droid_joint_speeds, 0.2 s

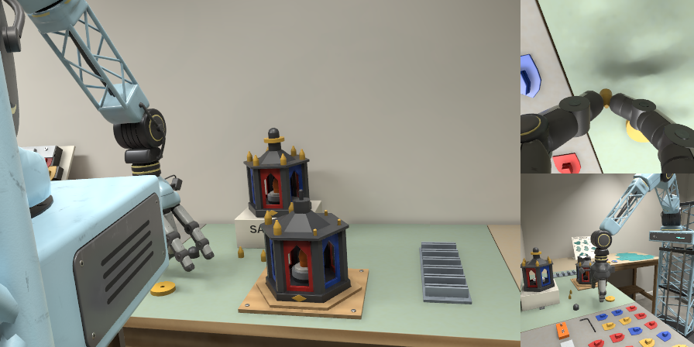R joints -26 61 -24 88 34 39 102, 790 123 52, 0 -1 -100, -43 -90 1, 5, tips 0 -16 175, 30 115 165, 0 12 178, -30 111 168. Torso joints 676. Camera -205 -253 423, 97 13 -20, 12 -99 -8

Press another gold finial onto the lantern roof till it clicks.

[0.08, -0.27, -0.12, 0.20, -0.03, 0.10, 0.01, 1.00, 0.000, 0.000, 0.000, 0.000, -0.024, 0.013, 0.000, 0.000, 0.000, 0.000, -0.031, 0.019, 0.000]
